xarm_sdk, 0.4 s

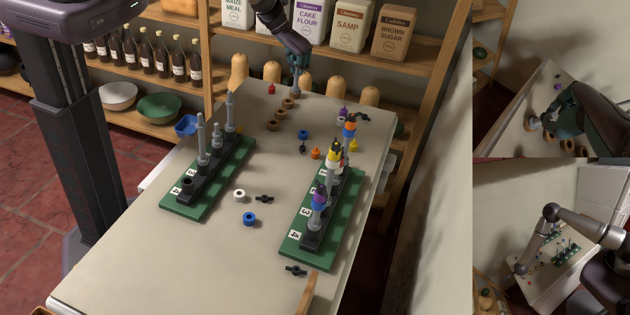R 491 397 108, 3 1 -100, 100 5 3, 2, tips 15 33 125, 16 57 126, 6 44 74, -10 40 66, -21 39 59. Base. Camera 870 -681 739, -36 66 -66, 88 48 0
arm.set_servo_cartesian([491.0, 396.8, 107.8, 178.3, -0.3, 92.9])
arm.set_gripper_position(21)
arm.move_thumb(15.1, 33.3, 124.6)
arm.move_index(15.9, 57.4, 126.3)
arm.move_middle(6.2, 43.8, 73.9)
arm.move_ring(-10.0, 39.7, 65.6)
arm.move_little(-21.4, 39.2, 59.4)
base.move(0.0, 0.0, 0.0)

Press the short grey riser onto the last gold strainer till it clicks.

arm.set_servo_cartesian([491.2, 396.3, 125.6, 178.3, -0.2, 92.9])
arm.set_gripper_position(0)
arm.move_thumb(16.0, 43.3, 121.1)
arm.move_index(17.8, 46.7, 121.6)
arm.move_middle(6.2, 43.8, 71.4)
arm.move_ring(-10.0, 40.2, 63.1)
arm.move_little(-21.0, 39.2, 56.9)
base.move(-0.2, 0.0, 0.0)
